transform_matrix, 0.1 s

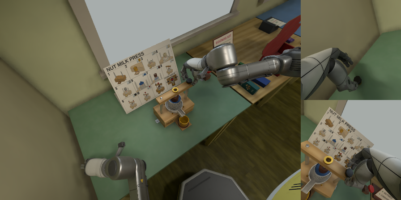R 601 -53 235, 0 -1 -100, 99 12 0, 36, tips 14 24 134, 27 75 136, 7 76 136, -11 45 63. L 494 510 68, 23 15 -96, -43 -87 -24, 59, tips 12 -13 134, 26 -88 136, 7 -89 136, -11 -43 71. Base. Camera 238 307 789, 53 -20 -83, -46 -89 -7
right matrix: -0.117 0.993 0.004 0.601 0.993 0.117 -0.006 -0.053 -0.006 0.003 -1.000 0.235; gripper: 0.036; thumb: 0.014 0.024 0.134; index: 0.027 0.075 0.136; middle: 0.007 0.076 0.136; ring: -0.011 0.045 0.063
left matrix: 0.874 -0.425 0.235 0.494 -0.464 -0.873 0.149 0.510 0.141 -0.239 -0.961 0.068; gripper: 0.059; thumb: 0.012 -0.013 0.134; index: 0.026 -0.088 0.136; middle: 0.007 -0.089 0.136; ring: -0.011 -0.043 0.071
base: 0.000 0.000 0.000

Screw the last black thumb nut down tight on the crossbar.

right matrix: -0.117 0.993 0.003 0.601 0.993 0.117 -0.006 -0.053 -0.006 0.002 -1.000 0.235; gripper: 0.045; thumb: 0.014 0.020 0.134; index: 0.026 0.081 0.136; middle: 0.007 0.082 0.136; ring: -0.011 0.043 0.070
left matrix: 0.874 -0.425 0.234 0.494 -0.465 -0.873 0.150 0.510 0.140 -0.240 -0.961 0.068; thumb: 0.012 -0.014 0.134; index: 0.026 -0.089 0.136
